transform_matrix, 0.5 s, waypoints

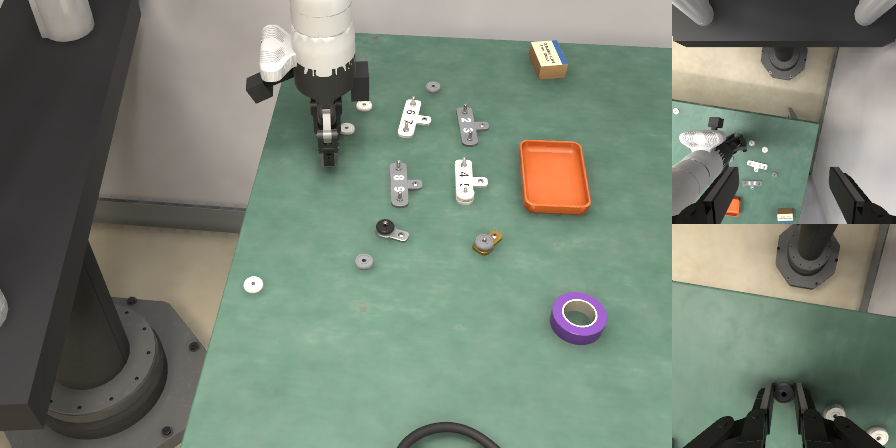R 536 -173 26, 0 0 -100, 0 100 0, 21. L 460 1 323, 0 0 -100, 0 100 0, 85. Camera 543 -953 730, 0 67 -74, 100 -3 -3
right matrix: -1.000 0.003 0.002 0.536 0.003 1.000 0.000 -0.173 -0.002 0.000 -1.000 0.026; gripper: 0.021
left matrix: -1.000 -0.001 0.001 0.460 -0.001 1.000 -0.001 0.001 -0.001 -0.001 -1.000 0.323; gripper: 0.085

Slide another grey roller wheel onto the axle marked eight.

right matrix: -1.000 0.002 0.002 0.566 0.002 1.000 0.000 -0.183 -0.002 0.000 -1.000 0.073; gripper: 0.012
left matrix: -1.000 -0.001 0.001 0.460 -0.001 1.000 -0.001 0.000 -0.001 -0.001 -1.000 0.323
